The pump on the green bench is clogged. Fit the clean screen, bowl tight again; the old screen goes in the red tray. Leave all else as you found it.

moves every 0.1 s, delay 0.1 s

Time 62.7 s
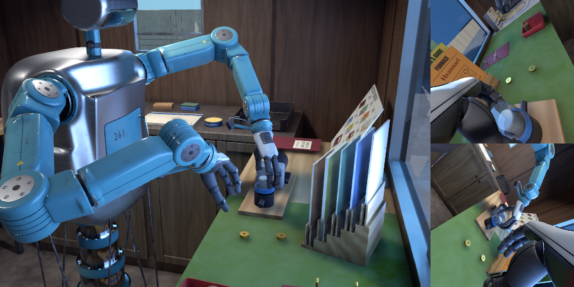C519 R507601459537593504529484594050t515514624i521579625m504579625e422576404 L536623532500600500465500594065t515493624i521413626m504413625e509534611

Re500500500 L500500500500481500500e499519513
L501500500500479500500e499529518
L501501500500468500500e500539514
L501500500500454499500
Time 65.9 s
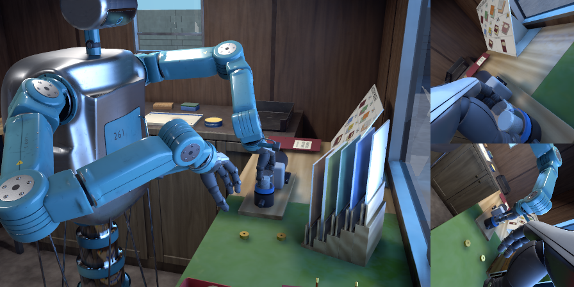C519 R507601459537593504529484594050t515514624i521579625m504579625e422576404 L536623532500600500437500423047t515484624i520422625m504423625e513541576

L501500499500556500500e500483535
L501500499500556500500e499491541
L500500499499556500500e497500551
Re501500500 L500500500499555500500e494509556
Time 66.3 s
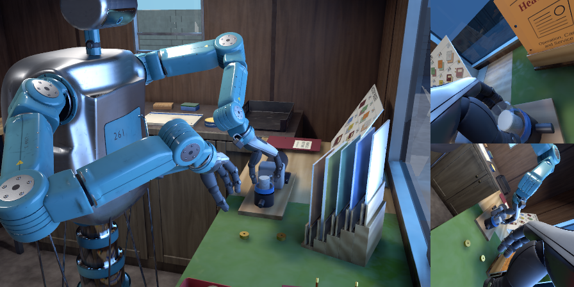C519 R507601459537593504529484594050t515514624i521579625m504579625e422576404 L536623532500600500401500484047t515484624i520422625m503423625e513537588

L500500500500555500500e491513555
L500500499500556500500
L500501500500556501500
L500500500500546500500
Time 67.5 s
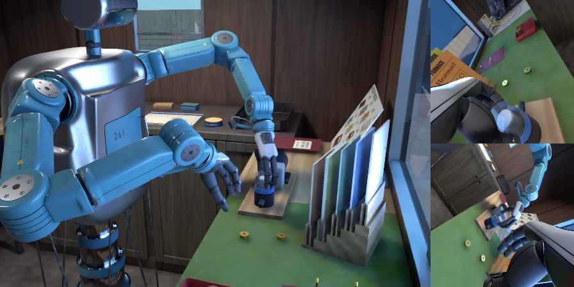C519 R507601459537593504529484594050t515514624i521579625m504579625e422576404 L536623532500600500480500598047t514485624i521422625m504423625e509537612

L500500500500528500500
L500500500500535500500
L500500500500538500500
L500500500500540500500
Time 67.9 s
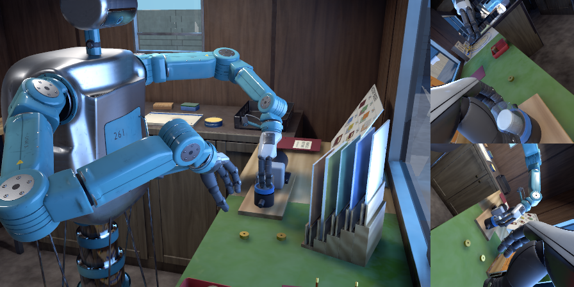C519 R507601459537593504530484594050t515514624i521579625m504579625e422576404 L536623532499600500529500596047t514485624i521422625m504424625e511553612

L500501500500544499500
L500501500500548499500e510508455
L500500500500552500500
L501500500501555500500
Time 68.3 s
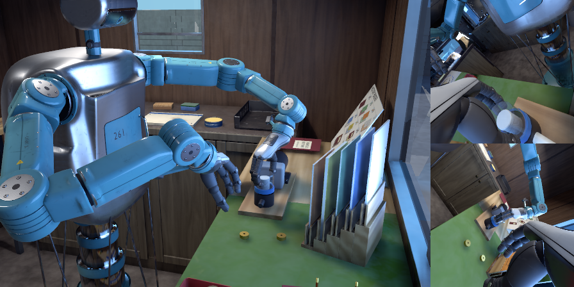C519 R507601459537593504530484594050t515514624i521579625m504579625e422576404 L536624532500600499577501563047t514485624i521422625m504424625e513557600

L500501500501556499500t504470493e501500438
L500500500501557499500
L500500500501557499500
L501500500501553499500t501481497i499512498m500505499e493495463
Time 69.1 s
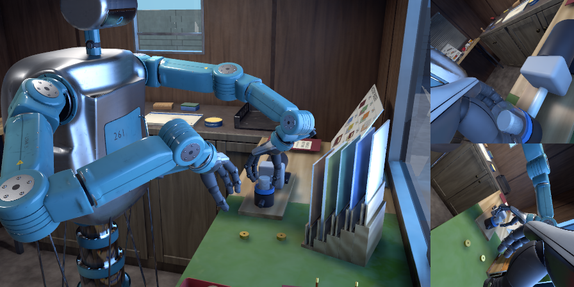C519 R507601459537593504529484594050t515514624i521579625m504579625e422576404 L536624532498600499575501433051t516487625i521420626m504422625e511557565

Lt499502500i500498500m500497500
Lt499507500i500493500m500493500
Li500493500m500493500
Li500496500
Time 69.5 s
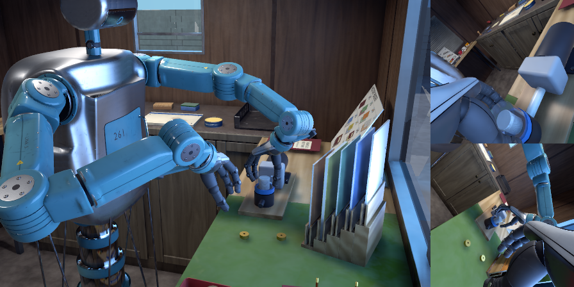C519 R507601459537593504529484594050t515514624i521579625m504579625e422576404 L536624532499600500574501433060t515491625i521415626m504417626e511557564

L501500501t500501500
Li500501500
hold
hold
L500500500500490499500
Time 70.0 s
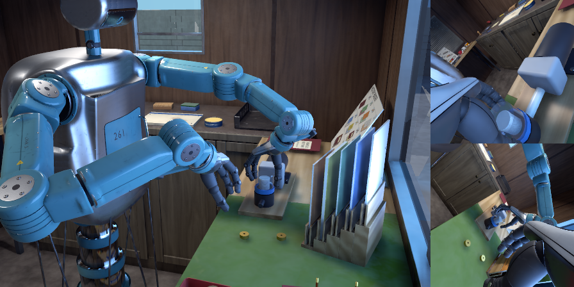C519 R507601459537593504529484594050t515514624i521579625m504579625e422576404 L536624532499600500574500433065t515493625i521413626m504414625e511556564

L500500500500478499500
L500500500500464500500
L500501500500454500500e505503521
L500501500499448500500
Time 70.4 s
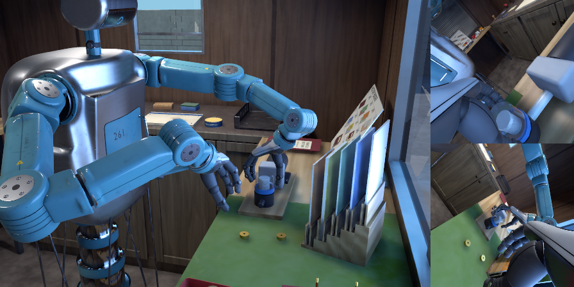C519 R507601459537593504529484594050t515514624i521579625m504579625e422576404 L536624532500600500591500458064t515493625i521413626m504414625e511558567

L500500501499447500500
L500500501499447501500e504497554
L500500500499447501500
L500499500499447500500
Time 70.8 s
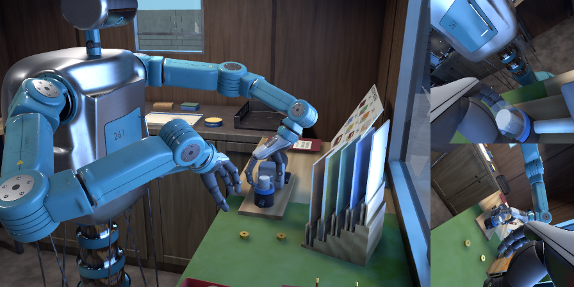C519 R507601459537593504529484594050t515514624i521579625m504579625e422576404 L536624532500600501591500542064t515493625i521413626m504414625e514557591

L500499500499448500500e491490555
L500499500499454500500
L499500500499460500500
L499500500499464500500e491485527
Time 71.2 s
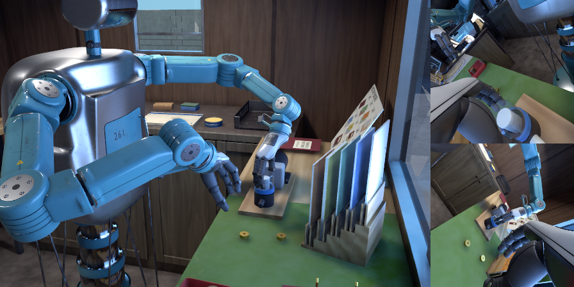C519 R507601459537593504529484594050t515514624i521579625m504579625e422576404 L536624533500600501541499591064t515493625i521413626m504414625e511553610

L500500500499465500500
L500500500499466500500e495473510
L499500500500468500500
L499499499500473500500
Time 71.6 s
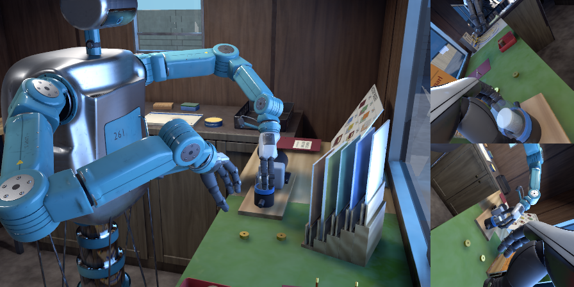C519 R507601459537593504529484594050t515514624i521579625m504579625e422576404 L536624533500600500491500600064t515493625i521413626m504414625e509542614

L500499499499478500500
L500500500499481500500e499475487
L499500500500483501500
Re500500500 L498501500500477501500e499528519
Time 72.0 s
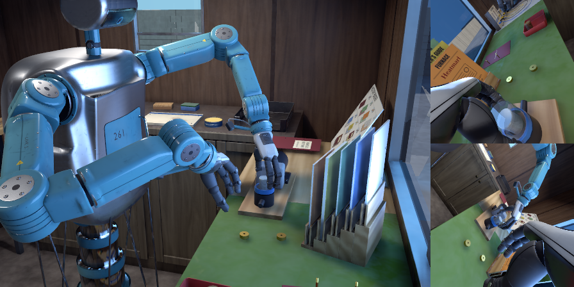C519 R507601459537593504529484594050t515514624i521579625m504579625e422576404 L536624532500600500461500592064t515493625i521413626m504414625e509532609

L500500500500466500500e499542523
L503499501500455499500
L503498500500449499500
L501499499500447499500e511515472
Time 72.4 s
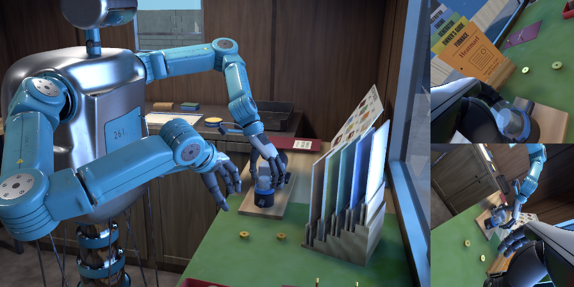C519 R507601459537593504529484594050t515514624i521579625m504579625e422576404 L536624533499600500425499567064t515493625i521413626m504414625e509544615

L501500499500446499500e513509460
L500500499500446500500
L500500499500446500500e509508453
L499501500501447500500e505506452
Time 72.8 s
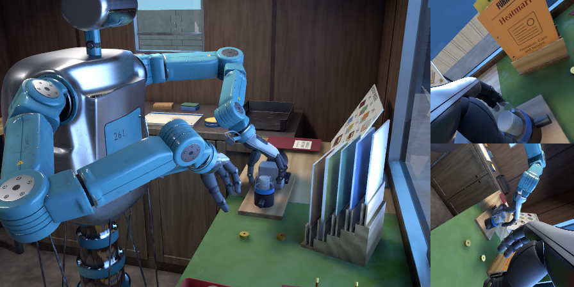C519 R507601459537593504529484594050t515514624i521579625m504579625e422576404 L537624532499600499401499485064t515493625i521413626m504414625e514551596

L499500500501447500500
L499500499501446501500e500511459
L498502499501447501500t500501500m500501500e498500459
L500500499501453500500t500495500i500505500m500506500e497494465
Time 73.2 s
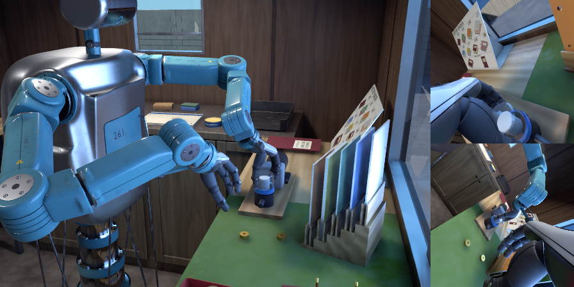C519 R507601459537593504529484594050t515514624i521579625m504579625e422576404 L536624533500600499434499425064t515493625i521413626m504414625e514554583

L500498499500460499500t500490500i500511500m500512500
L499500500500473500500t500490500i500511500m500512500
Lt500490500i500511500m500506500
Lt501496499i500503499m501502499
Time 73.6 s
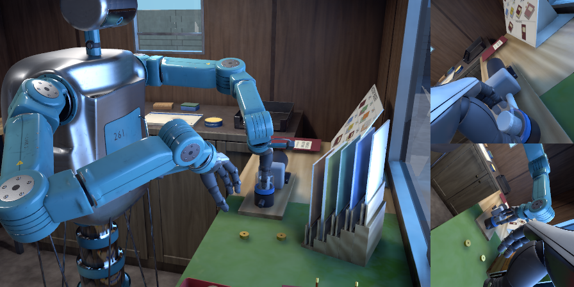C519 R507601459537593504529484594050t515514624i521579625m504579625e422576404 L536624533500600500486500401050t515487625i521421626m504422626e513554572

Lt502485498i499509498m501505498
Lt502474494i499516496m501509497
L500500500500508500500t502472494i499519496m500511497
L500500500500521500500t502471493i499521496m500513497e502491507
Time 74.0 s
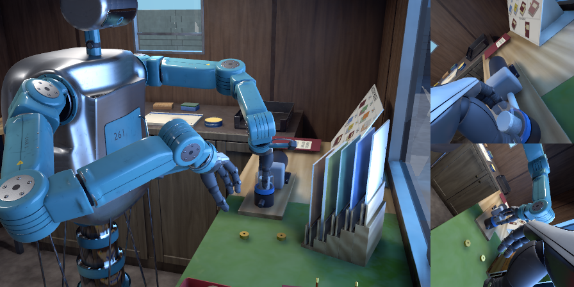C519 R507601459537593504529484594050t515514624i521579625m504579625e422576404 L536624532500600500486500401047t515485624i521422625m504423625e513554572

L500500500500535500500
L500500500500546500500
L500500500500551500500e502483529
L500500500500553500500
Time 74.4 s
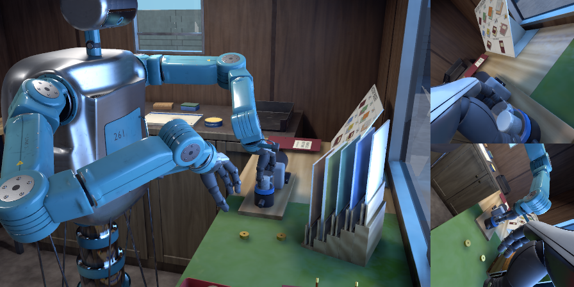C519 R507601459537593504529484594050t515514624i521579625m504579625e422576404 L536624532500600500444500417047t515485624i521423625m504424625e514550578

L500500500500554500500e499484538
L500500500500554500500
L500500500500554500500e494489543
L500500501500553500500
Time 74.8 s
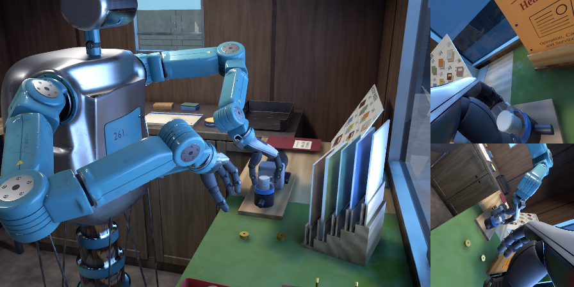C519 R507601459537593504529484594050t515514624i521579625m504579625e422576404 L536624532500600500402500482047t515486624i521423625m504424625e514544594

L500500501500553501500
L500501501500554501500
L500501501500550500500e490497527
L500501501500543500500e494493513
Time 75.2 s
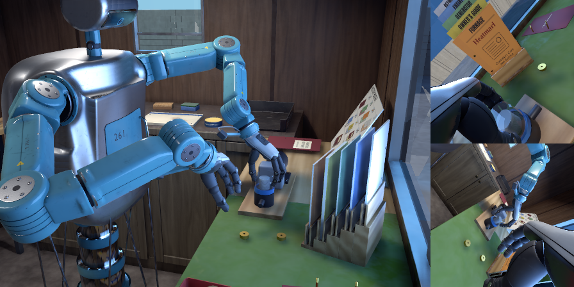C519 R507601459537593504529484594050t515514624i521579625m504579625e422576404 L536624532500600500424500565047t515485624i521423625m504424625e509540613

L500501501500535501500
Re500501499 L501501501500527501500e501479487
L502500501500520500500e501495495
L502500501500518500500
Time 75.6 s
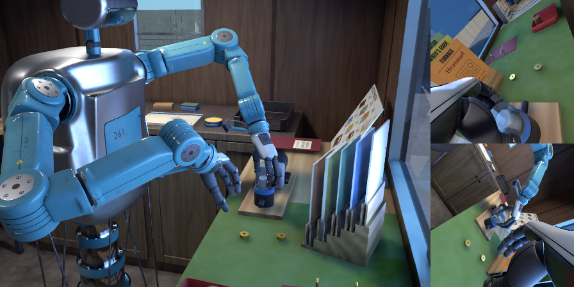C519 R507601459537593504529484594050t515514624i521579625m504579625e422576404 L536624532500600500464500593047t515485624i521423626m503424625e509535611

L502501501501522500500e500533514
L501501501501528500500
L501501501500533501500
L501501501500536501500t499471493
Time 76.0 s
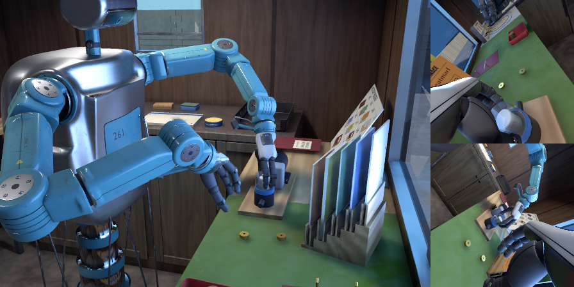C519 R507601459537593504529484594050t515514624i521579625m504579625e422576404 L536624532500600500498500600047t516485624i521423626m504424625e509549615

L501500501500537500500
L501500501500537500500e509513473
L501501500501537500500
L502500500501535500500
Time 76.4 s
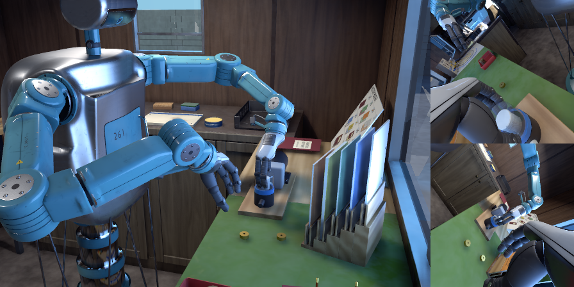C519 R507601459537593504530484594050t515514624i521579625m504579625e422576404 L536624532500600499544501590047t516485624i521423626m504424625e511555609

L501500500501528500500
L501500500501515500500
hold
hold
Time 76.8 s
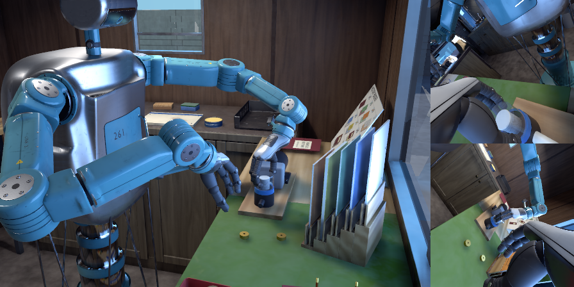C519 R507601459537593504529484594050t515514624i521579625m504579625e422576404 L536624532500600499575500566047t516485624i521423626m504424625e513558598

L502500500501510500500
L502500500501521500500
L502500500500525500500e503500471
L501500500501525500500
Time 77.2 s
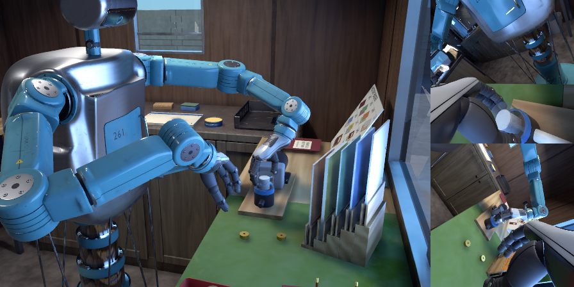C519 R507601459537593504529484594050t515514624i521579625m504579625e422576404 L536624532500600499587501550047t515485624i521423626m504424625e514558591

L501500500501526500500
L501500500501526500500
L501500499501526499500
L501500499501526499500
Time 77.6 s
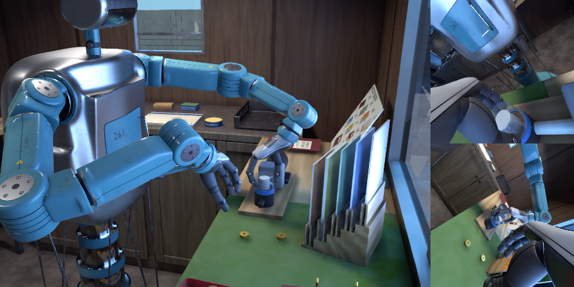C519 R507601459537593504529484594050t515514624i521579625m504579625e422576404 L536624533499600499598501520047t516485624i521423626m503424626e514559582

L501500500501526500500t497471494i500520496
L501500500501525500500
L501500500501519500500e497496482
L501500500501513499500
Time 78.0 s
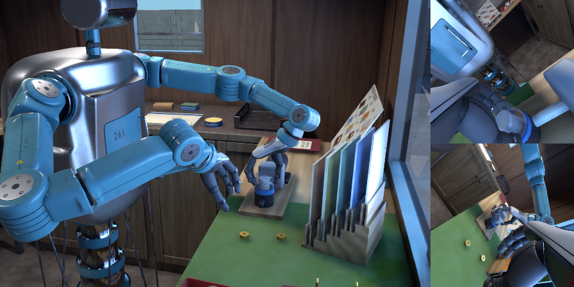C519 R507601459537593504529484594050t515514624i521579625m504579625e422576404 L536624532499600499598501480046t518485625i521422626m503424625e512559571

L501500500501510499500t494471493i501521495
L500500500500500500500
Lt490472493i501522495
hold
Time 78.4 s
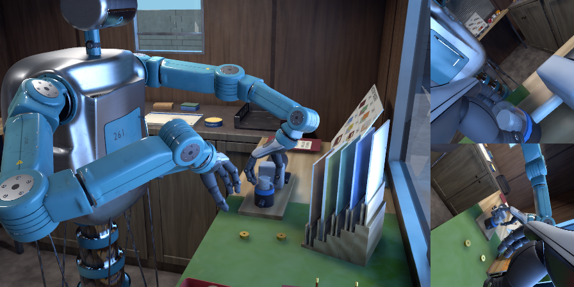C519 R507601459537593504529484594050t515514624i521579625m504579625e422576404 L536624532499600499597500475046t520485625i521422626m503425625e512559570

hold
Lt490472493
Lt493473493i500520496m502510497
L501500500500500500500t495487498i500510499m501505499
L501500500500499500500t501500500i500499500m499500500
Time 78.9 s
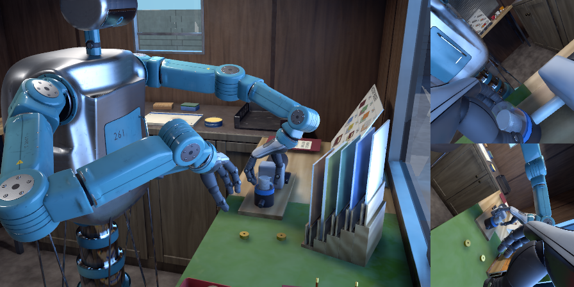C519 R507601459537593504529484594050t515514624i521579625m504579625e422576404 L536624532499600499597500476046t519485625i521422626m503425625e512559570

L501500501500498500500t500501500m500499500
L500500501500498500500t500502500i500499500m500499500
Lt499502500i500499500m500498500
L500500500t500503500i500497500m500497500
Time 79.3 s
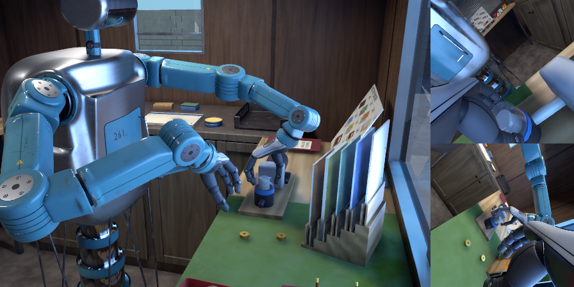C519 R507601459537593504529484594050t515514624i521579625m504579625e422576404 L536624532499600499598500479051t520487625i521420626m503422626e512559571

L500499500500500500500t498507500i500491500m500490500
L500498500t497511500i500487500m501486500
L500491500t497510500
L500481500i500496499m501494499
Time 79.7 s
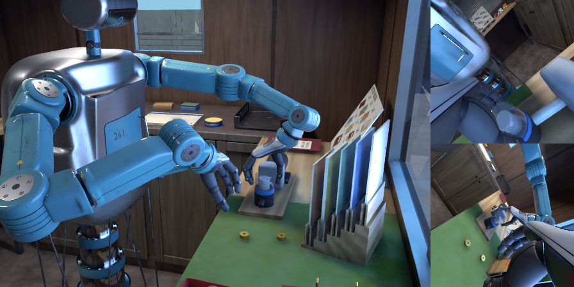C519 R507601459537593504529484594050t515514624i521579625m504579625e422576404 L536623532500600499598500480071t517496625i521409626m503410626e513558572

L500470501499498497500t498502500
L500463504497495493500e505471530
L501462512496492491500e503468541
L502465521495491489500
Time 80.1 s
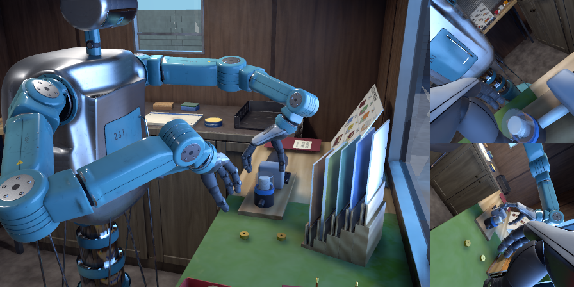C519 R507601459537593504529484594050t515514624i521579625m504579625e422576404 L536610533507600496598493484078t515500625i521407625m504407625e514547583

L504473527494491489500
L506480530494492489500
L505488528496494491500
L504493522497495494500
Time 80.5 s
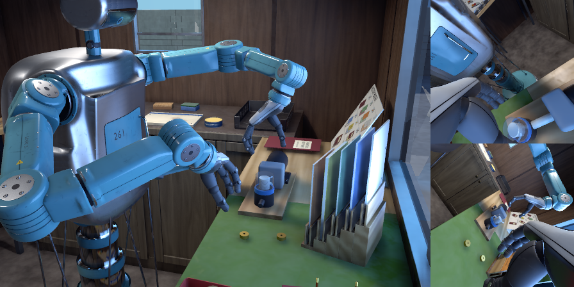C519 R507601459537593504529484594050t515514624i521579625m504579625e422576404 L539600543522597490597477497077t515500625i521407625m504407625e513541600

L503496513498497497500
hold
hold
hold
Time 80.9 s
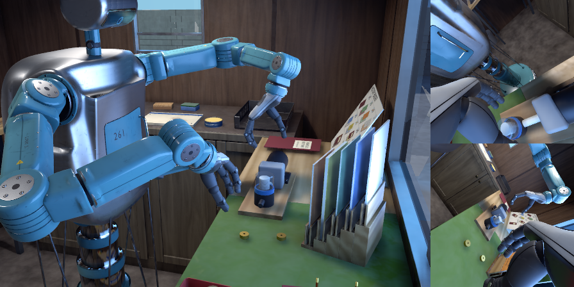C519 R507601459537593504529484594050t515514624i521579625m504579625e422576404 L540598549529595488596471502077t515500625i521407625m504407625e511540608

hold
hold
hold
hold
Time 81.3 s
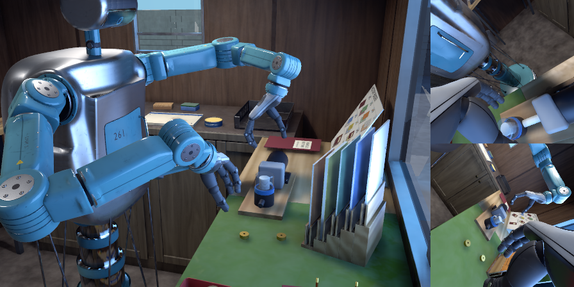C519 R507601459537593504529484594050t515514624i521579625m504579625e422576404 L540598549528595489596472502077t515500625i521407625m504407625e511540608

hold
hold
hold
hold
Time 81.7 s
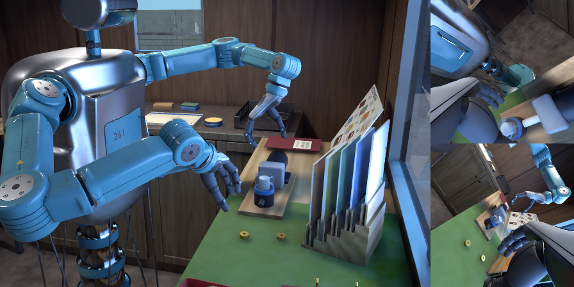C519 R507601459537593504529484594050t515514624i521579625m504579625e422576404 L540598549528595489596472502077t515500625i521407625m504407625e511540608

done
